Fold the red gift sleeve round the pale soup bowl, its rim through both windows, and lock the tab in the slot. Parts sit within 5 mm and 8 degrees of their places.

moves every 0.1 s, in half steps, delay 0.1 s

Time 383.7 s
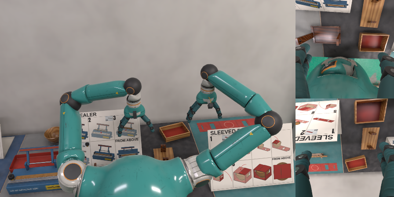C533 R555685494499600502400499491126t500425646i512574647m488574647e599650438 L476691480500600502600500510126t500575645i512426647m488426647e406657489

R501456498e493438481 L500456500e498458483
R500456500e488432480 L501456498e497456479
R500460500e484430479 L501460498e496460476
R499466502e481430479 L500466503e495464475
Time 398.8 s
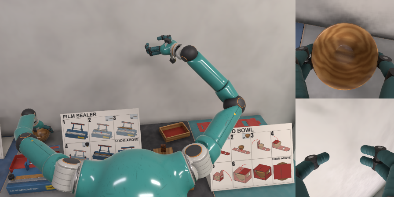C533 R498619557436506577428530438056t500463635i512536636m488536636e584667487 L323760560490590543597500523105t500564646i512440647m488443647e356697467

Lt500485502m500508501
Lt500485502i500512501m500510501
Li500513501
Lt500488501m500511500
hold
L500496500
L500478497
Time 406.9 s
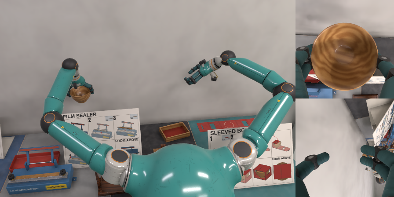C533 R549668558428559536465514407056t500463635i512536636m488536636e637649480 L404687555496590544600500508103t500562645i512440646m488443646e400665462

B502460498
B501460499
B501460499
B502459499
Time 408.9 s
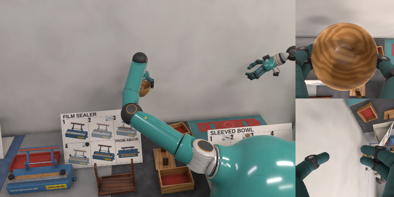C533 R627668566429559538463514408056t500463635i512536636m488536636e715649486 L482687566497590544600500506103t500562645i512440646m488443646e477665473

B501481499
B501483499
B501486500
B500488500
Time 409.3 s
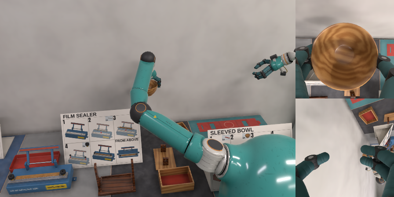C533 R636668567429559538463514408056t500463635i512536636m488536636e723649487 L491687567497590544600500506103t500562645i512440646m488443646e485665474

B500491500
B500493499
B500495500
hold
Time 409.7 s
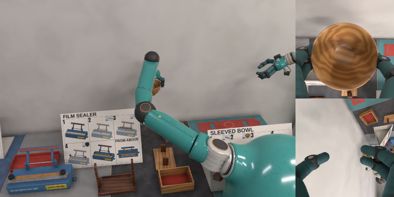C533 R640668567429559538463514408056t500463635i512536636m488536636e726649487 L495687567497590544600500506103t500562645i512440646m488443646e488665474

hold
hold
R503522502491512495500t500498502i500503505m500503505 L510502500
R509546507482522491500t500491510i500511511m500511511 L526502500500502500500
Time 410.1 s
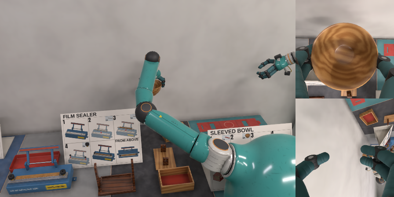C533 R640668567429559538462513408056t500463635i512536636m488536636e726649487 L495687567497590544600500506103t500562645i512440646m488443646e488665474

R511554509479526488500t500487510i500510509m500510509 L537502501500504500500
R511554509478528486500i500507505m500507505 L544504502500506500500
R511554509478528486500i500505502m500505502 L554506502500506500500
R511554509477528487500 L563506501500506500500
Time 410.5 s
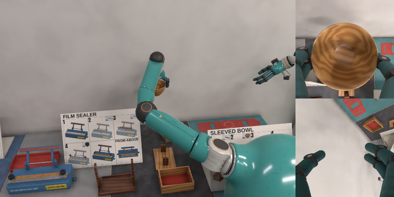C533 R642680569443572540445503416079t500451645i512547645m488547645e723646489 L503688567498590544600501503103t500562645i512440646m488443646e489665475

R511554509479528488500t500499500 L570506501500506500500
R510554510479526488500 L572506503498508499500
R510554510477526487500 L572506503498508499500
R508554509478528486500e464486520 L572506503501508498500
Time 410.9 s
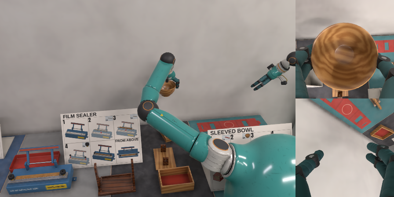C533 R645692571457582537430496429084t500449646i512550647m488550647e717645493 L518689568501590543600500497103t500562645i512440646m488443646e492666480

R509554507480528487500e464488520 L572508503501508498500
R509552507479526488500e463496524 L573510501500508500500
R511556511477526487500 L573516501500508500500
R510556513477526487500 L572518503500508500500
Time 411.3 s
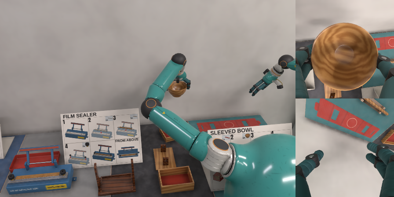C533 R648705573474592529415492448084t500449646i512550647m488550647e709644498 L536692568504590544600500491103t500562645i512440646m488443646e496666484

R510558510479528488500 L567526502498508499500
R508562509480528487500 L567528502500508500500
R509574512480526487500 L566530501501508498500
R506590515479526488500 L563534501501508498500
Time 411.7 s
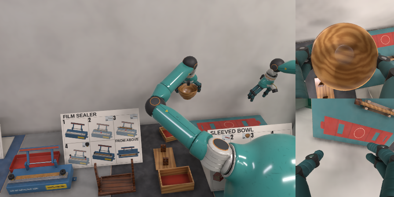C533 R650717575486597519406493465084t500449646i512550647m488550647e700648506 L549697569506590544599500486103t500562645i512440646m488443646e500668490

R503602515480524490500 L560540501500508500500
R500606516485520490500 L560542501500508500500
R499604514489514491500 L558544500498508499500
R497598513491512493500 L558544500500508500500e524512521
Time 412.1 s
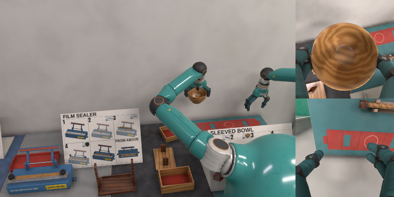C533 R651739578496600507402497482084t500449646i512550647m488550647e690661514 L562705569509590543598500480103t500562645i512440646m488443646e505672495

R497582510492510497500 L557544502500510500500
R498564509494508498500 L556544500501510498500
R498552509497506498500 L556546500501508498500
R498544506497504498500 L554542499500508500500
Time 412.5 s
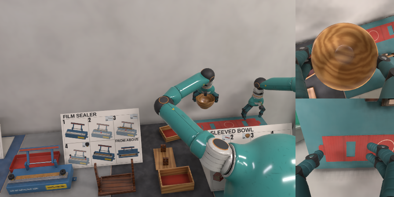C533 R650757581499600501401499489084t500449646i512550647m488550647e683672518 L576716569512590543596500473103t500562645i512440646m488443646e510676500

R499526504 L533526500
R500508503500502500500
R500500500 L500498500
hold
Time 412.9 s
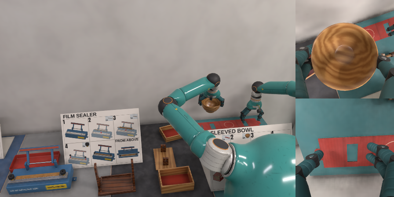C533 R650760581499600500400499491084t500449646i512550647m488550647e681675519 L580720569513590542596500471103t500562645i512440646m488443646e513678501

R500502500
R500512500
R500526500
R500530500
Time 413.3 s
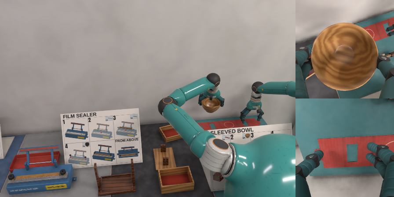C533 R650762581499600500400499491084t500449646i512550647m488550647e681677519 L581720569513590542596500471103t500562645i512440646m488443646e513678501

R500526500
R500520500
R500516500
R500510500
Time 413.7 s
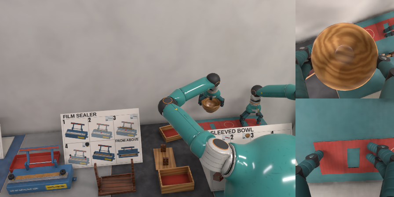C533 R650767581500600500400500491084t500449646i512550647m488550647e680680520 L580720569513590542596500471103t500562645i512440646m488443646e513678501

R500506500
R500504500
hold
R501504498
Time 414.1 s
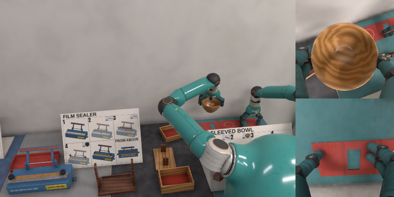C533 R650769581499600500400499491084t500449646i512550647m488550646e680681520 L580720569513590542596500471103t500562645i512440646m488443646e513678501

hold
hold
R501504496
R501504493
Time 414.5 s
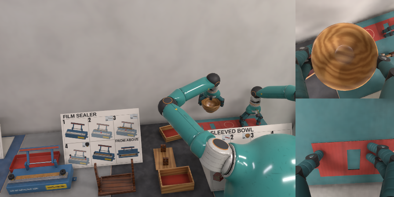C533 R650769581499600500400499491084t500449646i512550647m488550646e681681520 L580720569513590542596500471103t500562645i512440646m488443646e513678501

R501504486i500499500
R502502478m500499500
R503502474
R504504472
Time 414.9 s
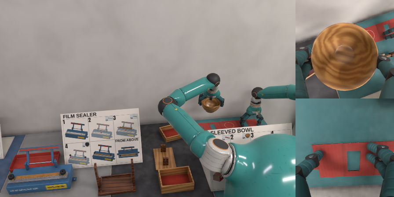C533 R650769577499600500400499491084t500449646i512550646m488550646e684678519 L580720569513590542596500471103t500562645i512440646m488443646e513678501

R503502474
R504502478
R502502484
hold
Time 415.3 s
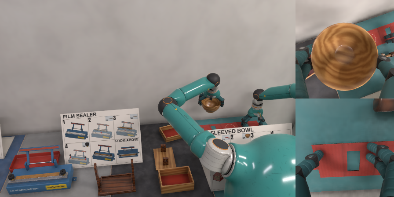C533 R651769573499600500400499491084t500449645i512550646m488550646e687674518 L580720569513590542596500471103t500562645i512440646m488443646e513678501

hold
Rm500499501
hold
Le498488499
Le498470496
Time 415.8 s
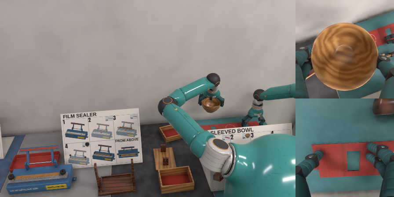C533 R651769573499600500400499491084t500449646i512550646m488550647e687674518 L580720569513590542596500471103t500562645i512440646m488443646e513677501

Le501456493
Le502452491
Le505452491
Le506456492
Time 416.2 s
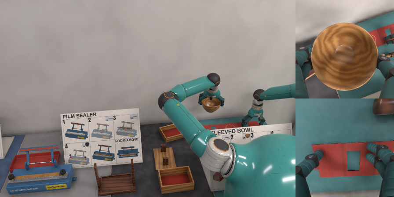C533 R651769573499600500400499491084t500449646i512550646m488550647e687674518 L580720569513590542596500471103t500562645i512440646m488443646e513667500

Rm500501500 L500498500e507454491
Le511460493
hold
R500504500
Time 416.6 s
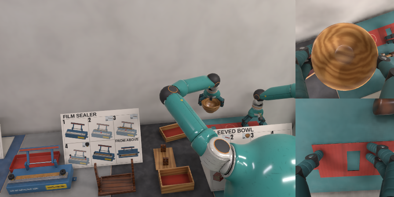C533 R651769573499600500400499491084t500449646i512550646m488550647e687674518 L581719569513590542596500471103t500562645i512440646m488443646e515659498

hold
hold
R502486501t500503500i500497500m500498500 L518508504
R506472502t500510495i500489493m500489494 L538516507
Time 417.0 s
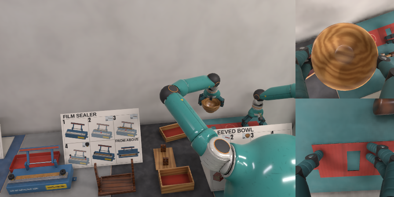C533 R651767573499600500400499491082t500450645i512548646m488549647e687674518 L583721569513590542596500471103t500561645i512440646m488443646e516660499

R520466510500500500500t500512492i500488491m500488493 L557522512
R536474518499500502500t500510492i500486486m500487488 L569526513
R549480525499500504500t500508491i500488489m500488488 L576530514
R551486525t500510491i500489493m500489491 L574532515t500489502i500511501m500513502
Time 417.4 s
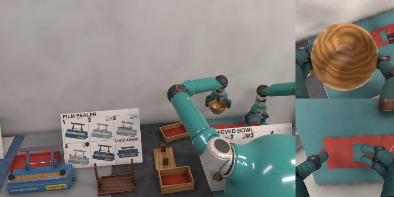C533 R658762576498600499400498491054t500462637i512532634m488534635e691672517 L596726572513590542596500471103t500561645i512440646m488443646e527663505

R553488526500500503500i500497497m500491495 L573536514
R548490523499500504500i500496499m500498498 L570542511
R532494515t500503498m500497499 L559550508e558524517
Rt500503499 L548556507
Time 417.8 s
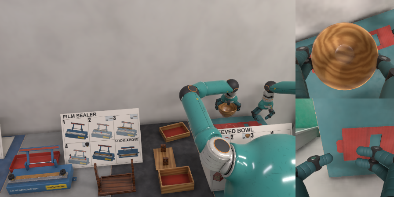C533 R667760581495600499401495491039t500471629i512527631m488527630e695675516 L610735575513590542596500471103t500562645i512440646m488443647e541669510

Rt500500503i500494498m500493498 L532552505
Rt500502500i500499500m500499500 L519548502
L514540501
L514534501
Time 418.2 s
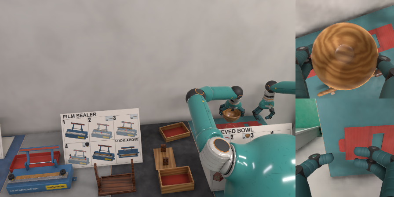C533 R667760581495600499401495491034t500473630i512524630m488523630e694675516 L616746575513590542596500471103t500562645i512440646m488443647e547675512

L507520501
L503508500
hold
hold
L503524502
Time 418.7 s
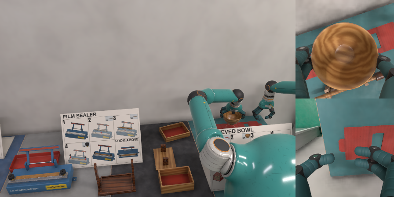C533 R667760581495600499401495491034t500474629i512525630m488525630e694675516 L617749575513590542596500471103t500562645i512440646m488443647e548676512

L506548502
L504552501
L502534501
L500522500
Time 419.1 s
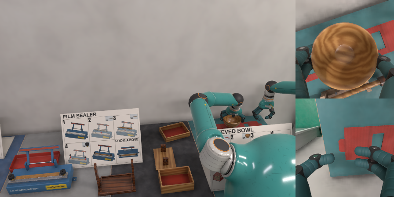C533 R667760581495600499401495491034t500474629i512525630m488525630e694675516 L618757576513590542596500471103t500562645i512440646m488443647e550682513

L500514500
L500506500
L500502500
hold
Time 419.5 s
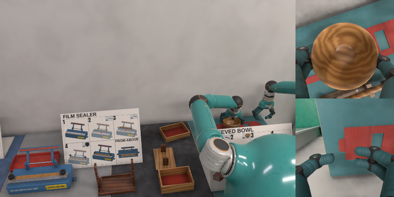C533 R667760581495600499401495491034t500474629i512525630m488525630e694675516 L618760576513590542596500471103t500562645i512440646m488443647e551683513

hold
L500500500t500491502i500508501m500509501
L500502500t500497500i500503500m500503500
Lt500501500i500499500m500499500
Lt500502500i500498500m500498500
Lt500503500i500497500m500497500
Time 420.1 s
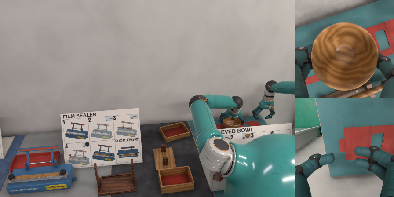C533 R667760581495600499401495491034t500474629i512525631m488525630e694675516 L618760576513590542596500471108t500565645i512438646m488441647e551684513

L500494500t500504500i500496500m500496500
L500468500t500506501i500491500m500489500
L500444500t500506501
L500456500i500495501
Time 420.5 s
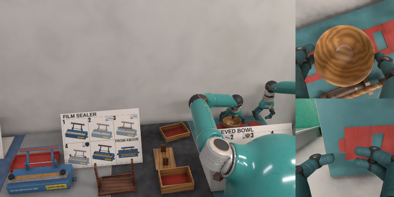C533 R667760581495600499401495491034t500474629i512525631m488525630e694675516 L618754576513590542596500471122t500570646i512430646m488432647e550680513

Lt500501500
L500500500
Li500501500
R500500500 L500494500t500495500i500504500m500504500
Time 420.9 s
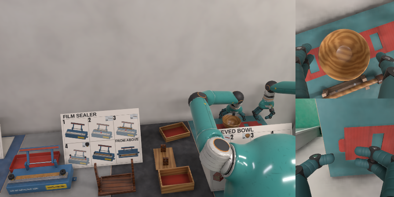C533 R667760581495600499401495491034t500474629i512525631m488525630e694675516 L618752576513590542596500471125t500571646i512429647m488430647e550679513

R500508500 L498478499498500499500t500488500i500511500m500511500
R500518500 L493464499497498500500i500511500m500511500
R500524500 L474470500493494499500t500491499i500511499m500511499
R500524500 L458486498487490500500t500495499i500510499m500511499
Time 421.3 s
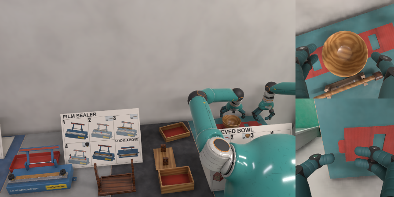C533 R667763581495600499401495491034t500474629i512525631m488525630e694677517 L615746576512591540596499473101t500559646i512441647m488442647e548676512

R500524500 L450498499486490499500t500496500i500511500m500511500
R502522501 L450502499486490499500t500495500i500512500m500512499
R502514501 L448504498486488502500t500493500i500513495m500513493
L450506496486488502500t500492500i500512492m500512490
